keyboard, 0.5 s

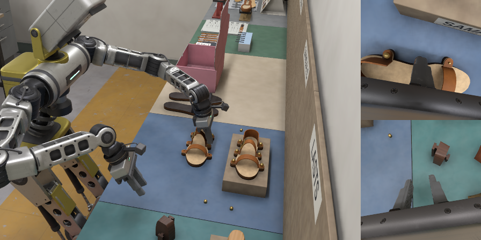R -98 829 954, 50 87 -2, -5 0 -100, 33. L 138 924 1348, 25 97 -6, -21 0 -98, 0. Base. Camera 965, 1 53 85, 100 -2 0

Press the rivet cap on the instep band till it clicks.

L> d2 r24 w2
